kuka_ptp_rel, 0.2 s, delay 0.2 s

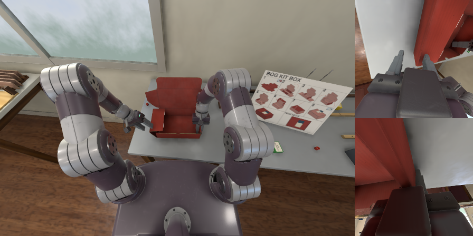R joints -8 29 31 93 4 48 6, 356 -132 26, -38 0 -93, -2 -100 0, 12. L joints 19 17 31 110 44 43 -58, 359 178 78, -2 -51 -86, -2 -86 51, 53. Torso joints 701. Base. Head 0 57. Camera 8 2 714, 55 0 -84, 0 -100 0

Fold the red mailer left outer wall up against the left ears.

R: GRIP(6.9)
L: PTP_REL {A1 -6.00, A2 -1.88, A3 -0.65, A4 1.84, A5 0.14, A6 -3.21, A7 5.19}
L: GRIP(53.7)
